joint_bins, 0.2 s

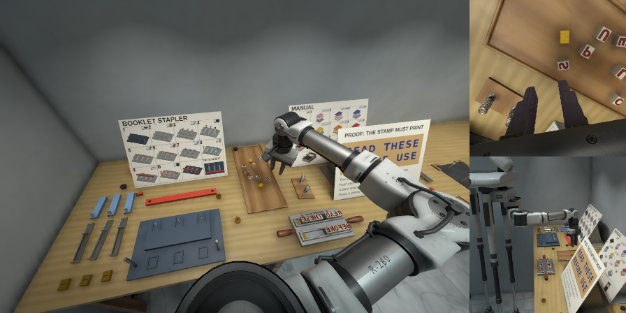R joints 68 96 -89 107 -87 88 -110, 720 -128 913, 5 -3 -100, 52 85 -1, 28. Torso joints 622. Base. Camera 252 7 1419, 72 6 -69, 8 -100 0

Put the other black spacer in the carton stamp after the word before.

100 127 126 104 126 126 100 64 127 128 128 128
